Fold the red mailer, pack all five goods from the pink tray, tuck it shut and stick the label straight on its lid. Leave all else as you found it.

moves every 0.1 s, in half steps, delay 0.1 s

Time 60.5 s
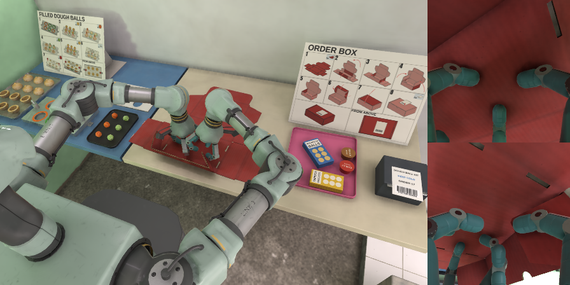C549 R474687404465594498465485408039t500472633i523513632m476514633e529644346 L458695419502600499410502543050t500532633i530484634m471484634e390620408

R466508482511460531500
R482504490505478520500 Lt500500499
R506494503499506499500 Lm495493505
R524484513492530480500i501501501 Lt500501501i500494507m495493506
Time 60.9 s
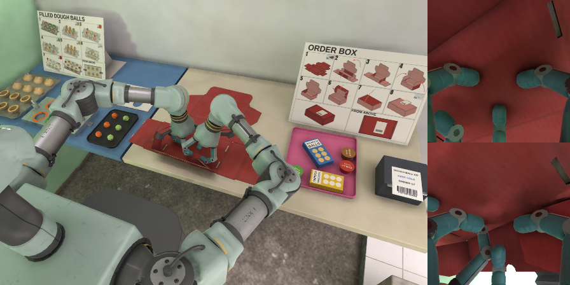C549 R469687402453588495482486403039t500472633i523514632m476514633e529649345 L458695419502600499410503543050t500532632i530484634m471484634e390620408

R534466520491540470500 Lt500502502
R532450522491536470500 Lm495492506
R524432519495524480500 Lt500502502i500493507
R515418516496514490500 Lt500503502
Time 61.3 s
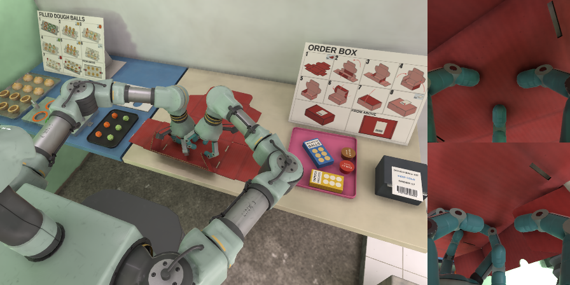C549 R475678405468595499459486410040t500472633i524515633m476514633e530638347 L458695419502600499410502543050t500532633i530484634m471484634e390620408

R518432513496524496500i500500499 Lm494491506
R528462512492546497500 Li500492507
R538490511487566498500 Lt500504503
R545500512487576498500 Lm494491506
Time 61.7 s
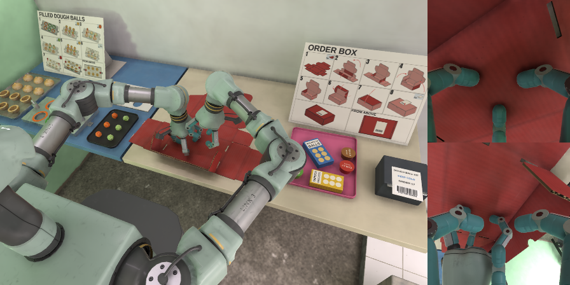C549 R479672407470595502440483422040t500472633i524515632m476514633e531629347 L458695419502600499410502543050t500532633i530484634m471484634e390620408

R546504511487578498500 Lt500505503m494490506
R545504512487578498500
R545504512487578498500 Lt500506503i501491507
R545504512487578498500
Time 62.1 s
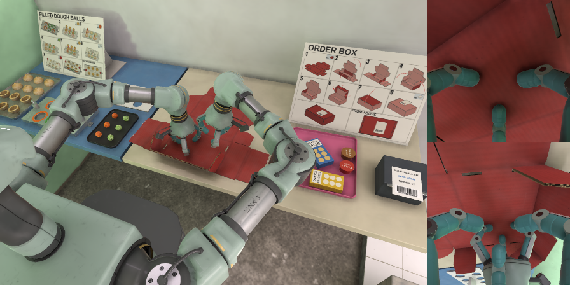C549 R487672409473596508411479459040t500472633i524515632m476514633e535626343 L458694419502600499410502543050t500532634i530484634m471484634e390620408

R545502512487578498500 Lm493490507
R545504512487578498500 Lt500506502
R544504514486578497500 Lm493489506
R545504512486578497500 Lt500505501i501491507m493489506
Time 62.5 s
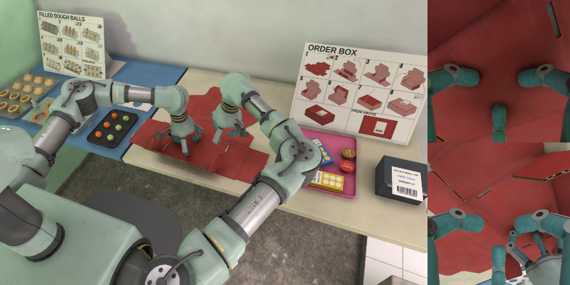C549 R496673411480597512403479512040t500472633i524515632m476514633e537622341 L458694419502600500410502543052t500534634i530483634m471484635e390620408

R544504514486578497500 Lt500503501
R545504512489580497500
R545506515489580497500 Li501491507
R548510518489578497500 Lt500501501m492489506
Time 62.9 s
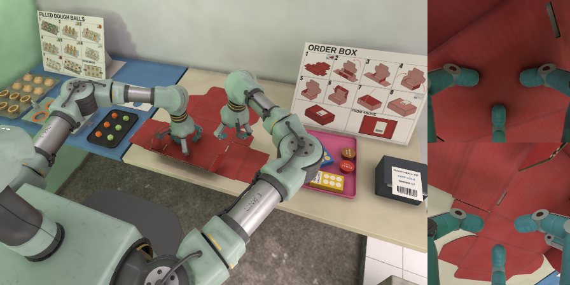C549 R503674413487598513416482551040t500472633i524515632m476514633e537617341 L458694419502600500410502543052t500535634i530483634m471483635e390620408

R555528528487568498500
R563550539490554498500
R564570549493534498500 Lt500500501i502491507m492489506
R561578552
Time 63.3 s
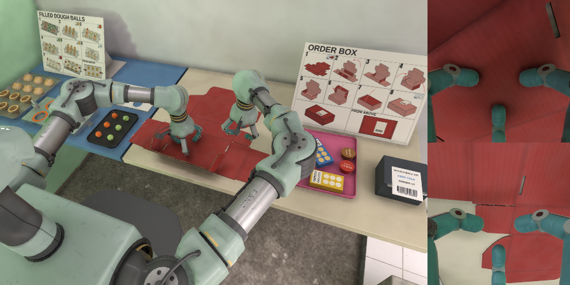C549 R514681419492599510439487578040t500472633i524515632m476514633e533620345 L458694419502600499410502543052t500535633i530483634m471483635e390620408

R544562540
R525536523 Lt500500501i502491507
R508512509
Lt500500501m491489506
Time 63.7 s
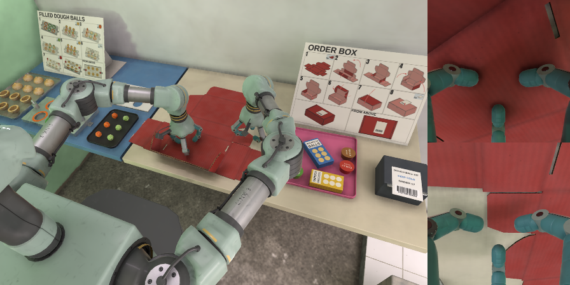C549 R519689424492599510441487580040t500472633i524515632m476514633e530626348 L458694419502600500410502543052t500534634i530482635m471483635e390619409

hold
Lt500499501
hold
R501502501
R503504503 Li503492507m491490506
R504504504
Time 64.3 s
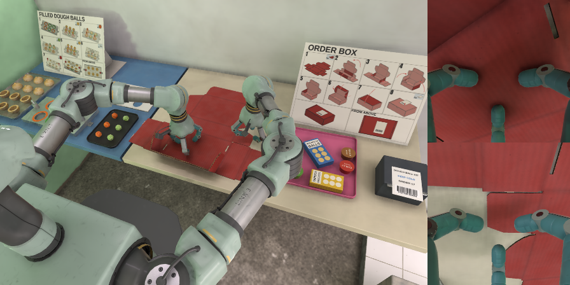C549 R519689424492599510441487579040t500472633i524515632m476514633e530626348 L458694419502600500410502543052t500534634i530482635m471482635e390620409

hold
Lm490491506
Li503493507
hold
R500504500
R499518496 Lt500499501
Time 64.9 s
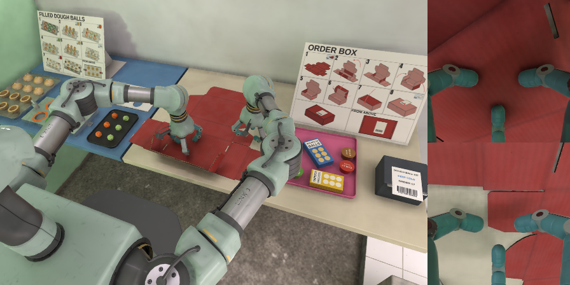C549 R520689424492599510441487579040t500472633i524515632m476514633e529626348 L458694419502600500410502543052t500534634i530482635m471482635e390619409

R499530493
R500536494 Li503494507
R499530499 Lm489492506
R496518501
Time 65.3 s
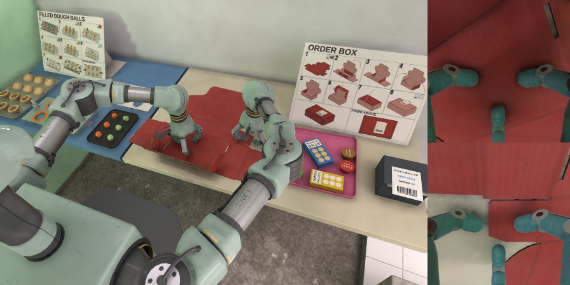C549 R519695423492599510441487579040t500472632i524515632m476514633e530629348 L458694419502600500410502543052t500533634i530482635m471482635e390619409

R493508504 Li504494507
R487504507
R486502508
R486502508
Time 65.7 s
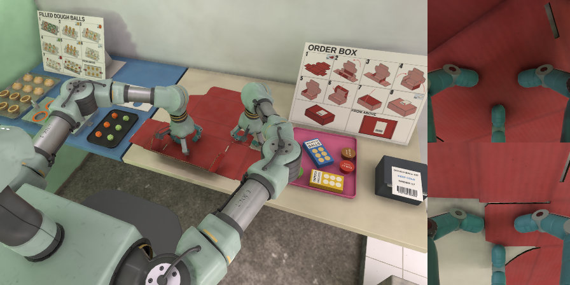C549 R518695423493599510441488579040t500472632i524515632m476514633e529629349 L458694419502600500410502543052t500533634i529482635m471483635e390620408

R486502508t500500501
hold
R489504505504502504500
R489500503514502512500t500503500
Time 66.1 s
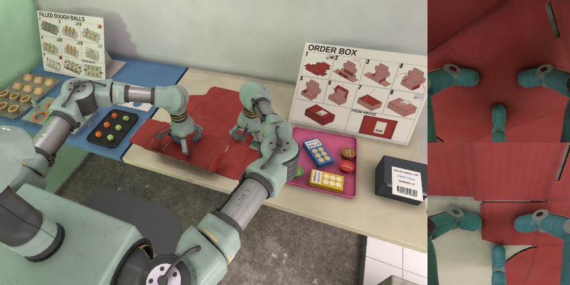C549 R517694424493599511441487579042t500469633i524515632m476514633e529629349 L458694419502600500410502543051t500533634i529483635m471483635e390620408

R490496501526502522500t500505500 Lm488491506
R492494500533500529500 Lt500500501
R492492500536500532500t500506499 Lt500501500i505493507
R490488501539500532500t500507499 Lt500501500
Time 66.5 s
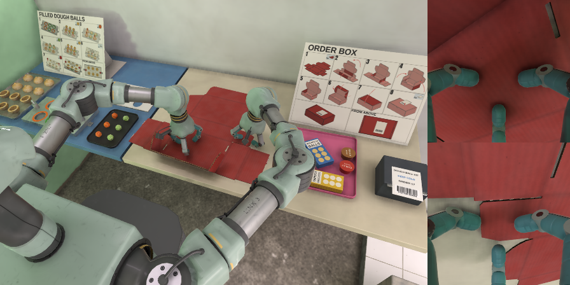C549 R517692424481595527443467576042t500468634i524515632m476514633e538632340 L458694419502600500410502543051t500533634i529483635m471483635e390620409

R489484500538500530500t500508498 Lt500500499
R486480503536500529500t500509497 Lt500499500
R483476505533500529500t500509497
R477470508531500526500t500509497 Lt500500501m488489506
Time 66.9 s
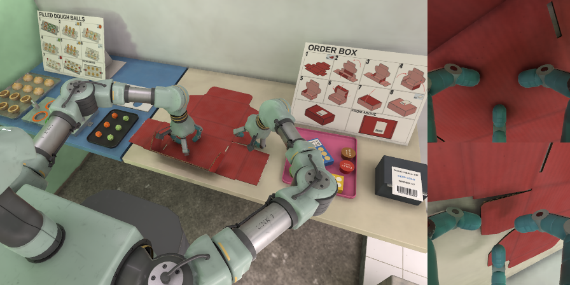C549 R518688424466582547451443565041t500470633i524515632m476514633e546638329 L458694419502600499410502543050t500533633i529484634m470484634e389620409

R473466509526500525500t500509497 Lt500501502i506491508
R464466512521500519500t500509498 L496544499
R460470516512500513500t500506501 Lm488488507
R456478520500500503500t500501504 Lt500502502
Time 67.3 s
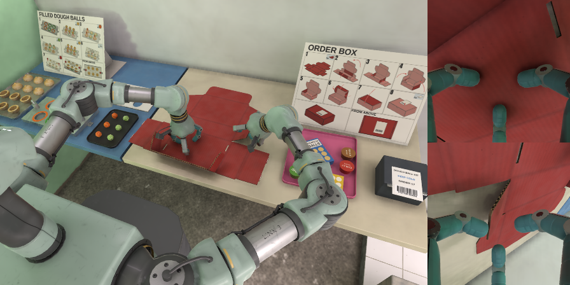C549 R514682425460573555456432559034t500481626i524515632m476514633e549640324 L458694419502600500410502543050t500533634i529484634m470484635e390620409

R456484523487500493500t500496506e478468543 Li507491507m488488506
R450486529482500487500t500492508e468452559 Lt500503502i507491507m488488506
R443488533480502485500t500490507e459454564 Li507490507m488487506
R440482533483502486500t500493503e452456568 Lt500504502
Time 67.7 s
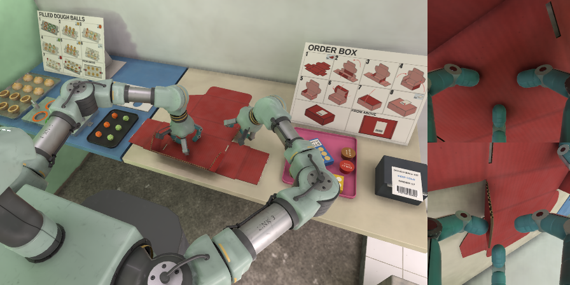C549 R506679429464580548452440564038t500475633i524515632m476514633e544633333 L458694419502600499410502543050t500532634i529483635m471483635e390620408

R439492531482500487500t500495501
R439506531482500487500t500497500
R440518530485500490500 Lt500504502
R444528529489500491500t500500499
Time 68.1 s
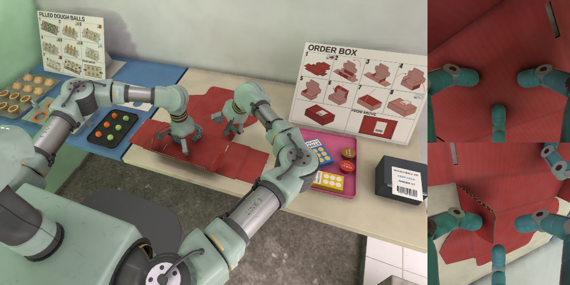C549 R494680434471587539448451570042t500469634i524515632m476514633e534629344 L458694419502600500410502543051t500533634i530483635m471483635e390619408

R450536526t500501499
R459544520497500497500 Lt500504501i507490507m487487506
R470546515t500502499
R481532510
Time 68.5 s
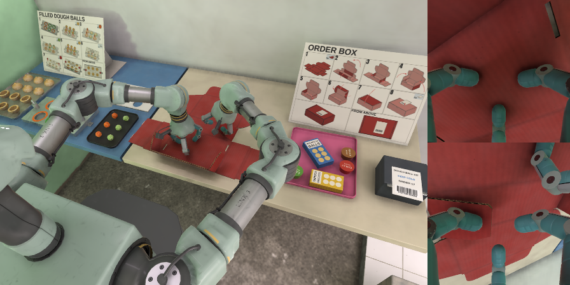C549 R488686438472589537447454571041t500471633i524515632m476514633e528631350 L458694419502600500410502543052t500534634i530483635m471483635e390619408

R496514504
R507484499
R519464493499500499500t500501500 Lt500502501
R529450489497500497500
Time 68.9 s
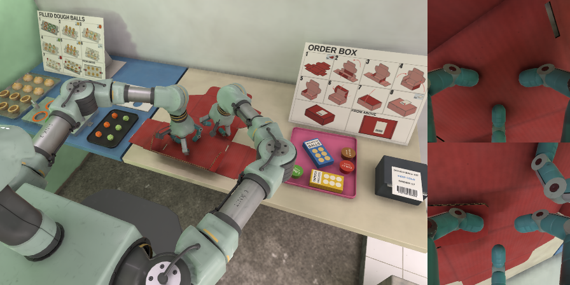C549 R488686437473589537447454571040t500472633i524515632m476514633e528631350 L458694419502600499410502543052t500534634i530483634m471483635e390619408

R533450488493500496500 Lm486487506
R538450485490500493500 Lt500501500i508490507
R540454484486500491500
R543460484483500488500
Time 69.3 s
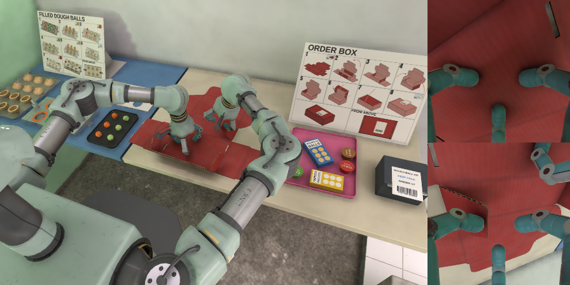C549 R494677435476591533445459573040t500472633i524515632m476514633e529624349 L458694419502600499410502543052t500535633i530483634m471483635e390620409

R544470474482496487500
R554484440482482484500 Lt500500501
R566496404483466483500e553480449
R573504377485454481500e571484429 Lt500500501m485487506
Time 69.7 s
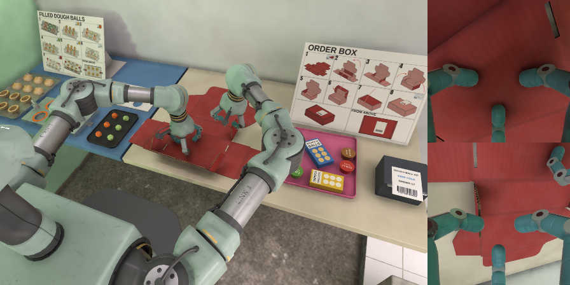C549 R505673422483597520433474570040t500472633i524515632m476514633e533619345 L458694419502600499410502543053t500534633i530482634m471483635e390620409

R575508370485450481500 Lt500500501i508491508
R573512371483450480500
R569520378483454483500 Lt500499501
R560538395488464487500 Li508492508
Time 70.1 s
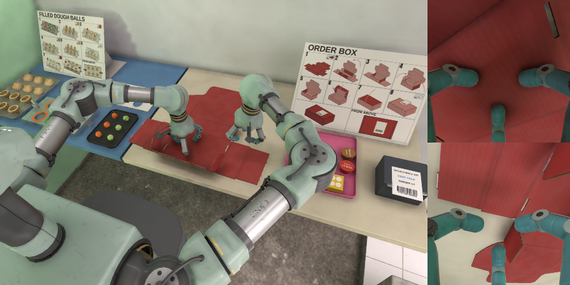C549 R517676400490599508414488549040t500472633i524515632m476514633e545618331 L458694419502600500410502543052t500534634i530482634m471482635e390620408

R551558412490476493500
R544574430
R536574448
R523552469 Lm484488507
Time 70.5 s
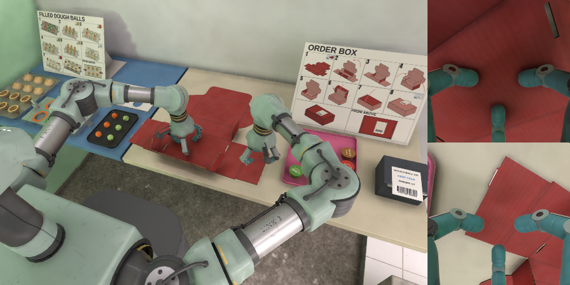C549 R524688388492600504410491543040t500472633i524515632m476514633e552624320 L458694419502600500410502543052t500534634i530482634m471483635e390620408

hold
hold
Lm484488506
hold
R500504503 Lt500499500
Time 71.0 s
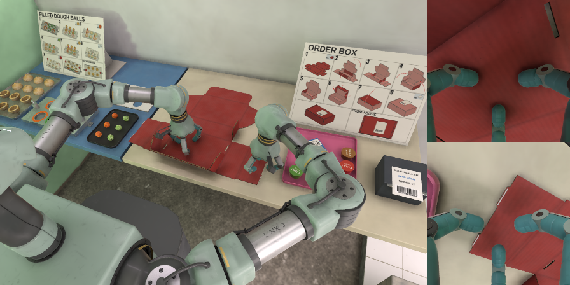C549 R525689387492600504410491543040t500472633i524515632m476514633e552626319 L458694419502600500410502543052t500534634i530482635m471483635e390620408

R499518504 Li509492508
R496530507500498500500
R496534507
R494528506
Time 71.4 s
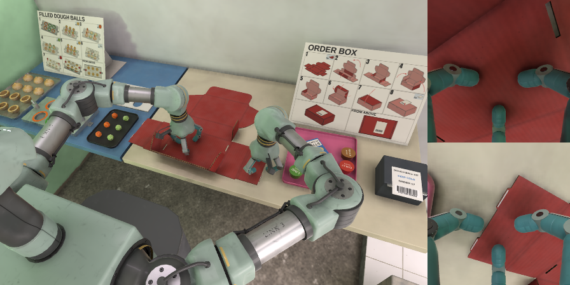C549 R525693387492600504410491542040t500472633i524515632m476514633e552628320 L458694419502600500410502543052t500533634i530483634m470483635e390620408

R494518506
R493508504
R489504505
R484504507t500499500m499501500 Lt500500501
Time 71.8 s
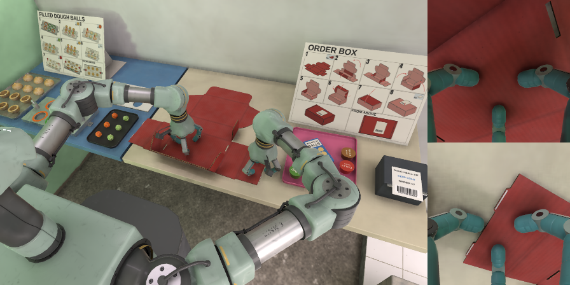C549 R523695388492600504410491542039t500473632i524514632m476513632e552629320 L458694419502600500410502543051t500533634i529483634m470483635e390620408

R484504507
R487504507m499502500 Lt500501501
Ri500500501m499502501 Li510491508m485488507
R493502504501500504500
